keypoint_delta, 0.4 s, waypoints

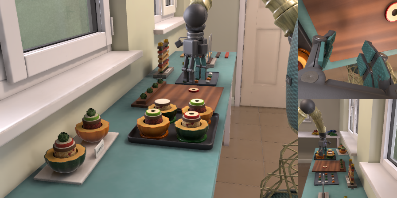R 169 315 1193, 0 100 -1, 77 1 64, 56. Camera 431, -1 32 95, 100 4 0

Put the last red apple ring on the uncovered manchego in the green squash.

R512526619500500501500499501
